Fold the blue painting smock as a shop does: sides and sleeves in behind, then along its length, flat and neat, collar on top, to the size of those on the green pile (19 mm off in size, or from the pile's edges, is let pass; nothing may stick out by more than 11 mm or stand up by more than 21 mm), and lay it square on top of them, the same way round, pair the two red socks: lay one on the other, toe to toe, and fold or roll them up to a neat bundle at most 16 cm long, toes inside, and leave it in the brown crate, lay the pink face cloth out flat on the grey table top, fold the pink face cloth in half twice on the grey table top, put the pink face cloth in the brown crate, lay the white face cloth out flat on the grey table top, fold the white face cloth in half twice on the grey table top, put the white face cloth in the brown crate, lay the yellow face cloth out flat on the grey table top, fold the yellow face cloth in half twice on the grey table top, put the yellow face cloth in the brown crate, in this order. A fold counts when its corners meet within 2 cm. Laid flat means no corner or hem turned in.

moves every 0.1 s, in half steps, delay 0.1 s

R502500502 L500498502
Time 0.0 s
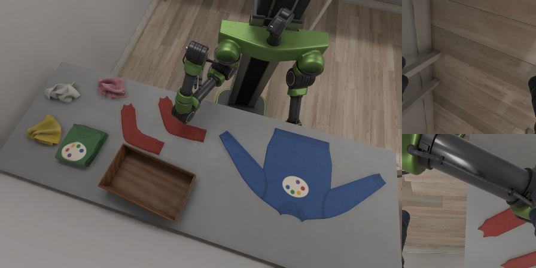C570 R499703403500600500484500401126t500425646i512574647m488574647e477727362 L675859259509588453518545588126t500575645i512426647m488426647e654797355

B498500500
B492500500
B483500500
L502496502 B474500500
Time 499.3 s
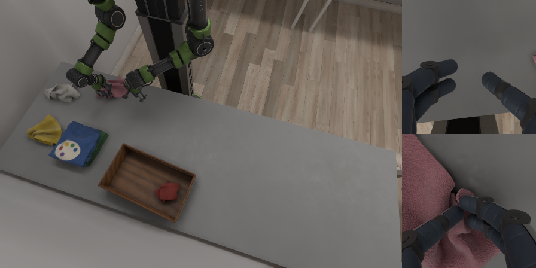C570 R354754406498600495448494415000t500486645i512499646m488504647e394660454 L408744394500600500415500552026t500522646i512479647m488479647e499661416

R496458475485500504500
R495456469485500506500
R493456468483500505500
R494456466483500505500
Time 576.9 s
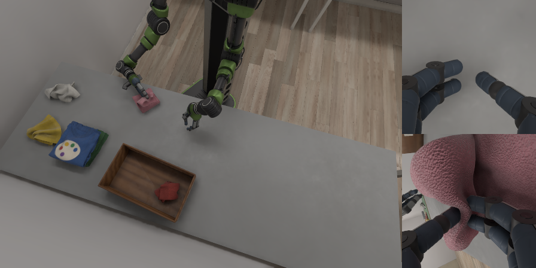C570 R417752399556547432470588536002t500485645i512505645m488504645e441695485 L482741348467591473437500578014t500516645i512485647m488485647e541697430

R490500512500484500500
R490500512500484500500
R492498509498488500500
hold
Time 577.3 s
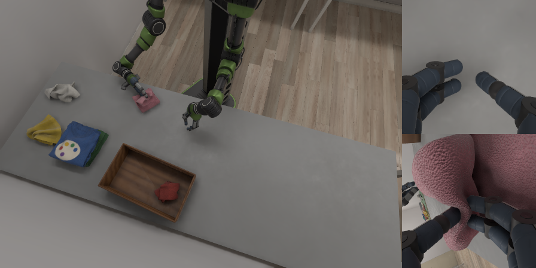C570 R415752401561547437467588534002t500485645i512505645m488504645e435693482 L482741348467591473437500578014t500516645i512485647m488485647e541697430

hold
hold
R502496502
R499494504t500519490i500490495m500489494
R499492504t500501498i500508501m500508500
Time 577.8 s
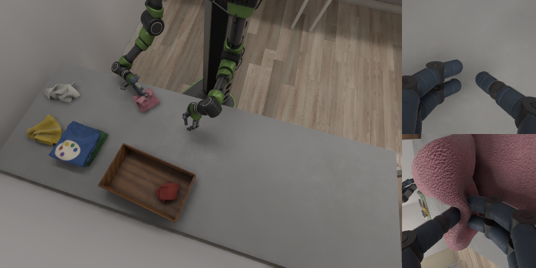C570 R415752401563547437467588533002t500485645i512505645m488504645e433692481 L482741348467591473437500578014t500516645i512485647m488485647e541697430

R499492504t500483501i500523502m500522502
R499492504t500478501i500524502m500529502
R499492504t500477501i500526500m500528500
R499492506t500489500i500514500m500515500
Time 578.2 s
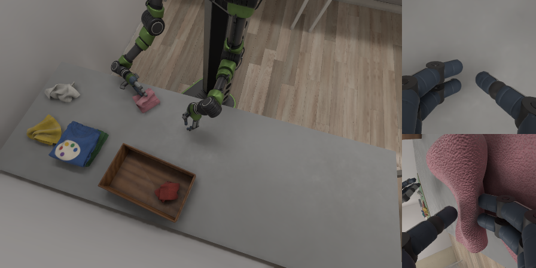C570 R414751402562547437467588533030t500474645i512522647m488521647e434692481 L482741348467591473437500578014t500516645i512485647m488485647e541697430

R499492506t500497500i500506500m500506500
R499492504
R499492504m500499500
R499492504
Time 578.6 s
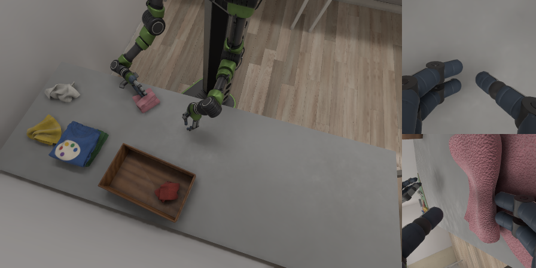C570 R414749402563547437467588533055t500463645i512535647m488536647e435693482 L482741348467591473437500578014t500516645i512485647m488485647e541697430

R499492506
R499492504
R499492504
R499492504
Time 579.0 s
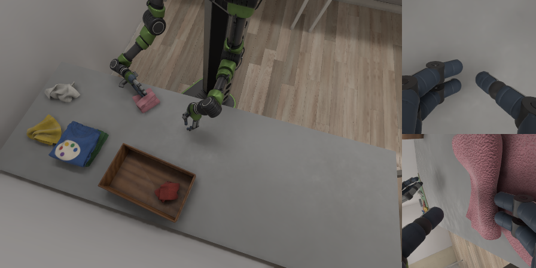C570 R414748403563547437467588533054t500464645i512535647m488535647e436693483 L482741348467591473437500578014t500516645i512485647m488485647e541697430

R499492506
R499492506
R499492504
R499492504
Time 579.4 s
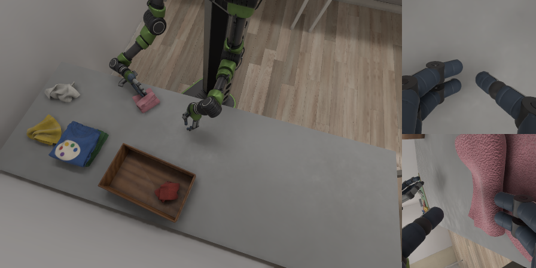C570 R413747404562547437467588533054t500464645i512535647m488535647e436693483 L482741348467591473437500578014t500516645i512485647m488485647e541697430

R499494504
hold
hold
hold
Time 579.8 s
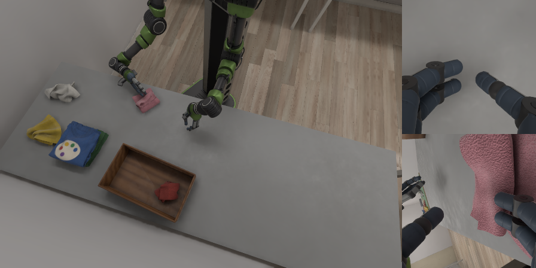C570 R413746404563547437467589533054t500464645i512535647m488535647e436693484 L482741348467591473437500578014t500516645i512485647m488485647e541697430

R494498511502502502500
R488498520
R483498528504504503500
R481498529504504503500
R481498529504504503500
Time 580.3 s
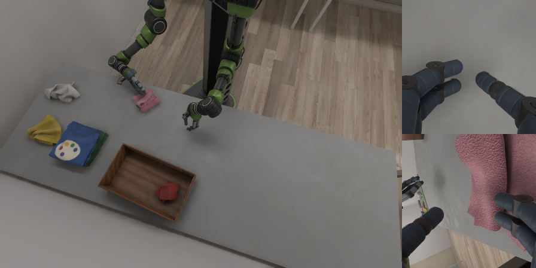C570 R411746407561548437466588534054t500464645i512535647m488535647e437694485 L482741348467591473437500578014t500516645i512485647m488485647e541697430

R481500529504504503500
R483498529504504503500
R480496531503504505500
R480496531505502505500
